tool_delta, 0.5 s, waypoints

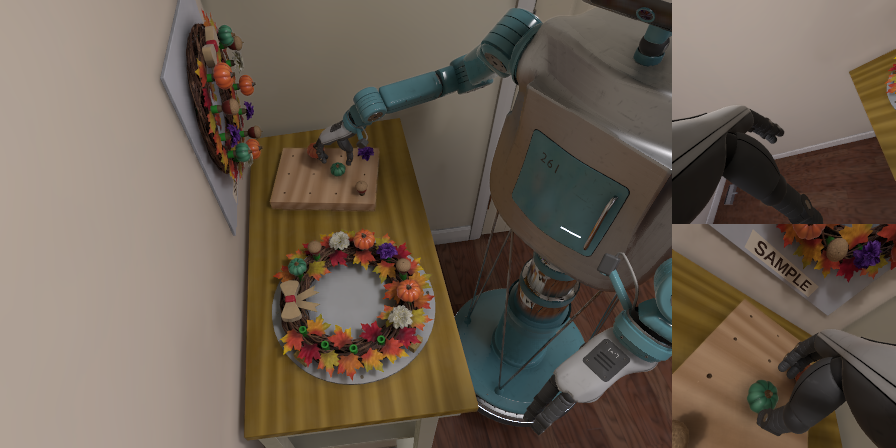R -97 952 965, 0 100 0, -96 0 29, 56, tips 15 12 124, 21 82 126, 4 83 125. L 245 689 213, 0 100 0, 83 0 56, 96, tips 15 12 123, 21 -106 124, 4 -106 125. Base. Camera 1046, -8 79 61, 99 10 0

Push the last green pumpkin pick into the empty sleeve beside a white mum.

R501500530500500500487t500506500i500492500m500492500 L500500500500500500500 B500500500
